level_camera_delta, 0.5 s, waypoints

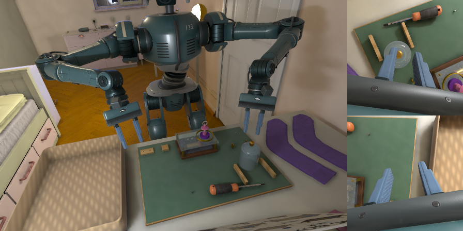R -161 407 481, 26 87 -42, -87 1 -50, 44. L 240 421 526, -19 87 -46, -93 -1 36, 28. Base. Camera 590, -4 55 84, 100 7 0

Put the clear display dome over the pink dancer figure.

R500500500 L508544496499490499500
